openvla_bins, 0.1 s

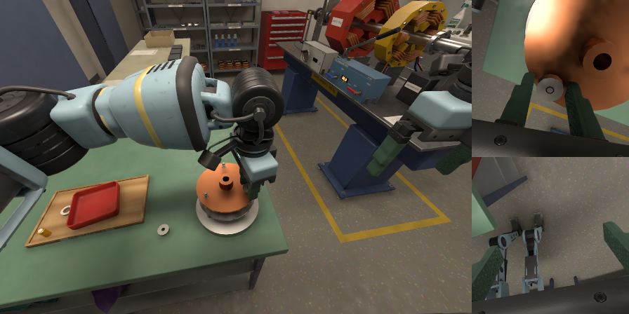R 292 16 293, 0 71 70, 100 -2 2, 110. L 29 67 396, 0 72 70, -35 -65 67, 35. Base. Camera 450, 0 -71 -70

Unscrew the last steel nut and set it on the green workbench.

128 128 128 128 128 128 255 128 128 128 128 129 129 0 128 128 128
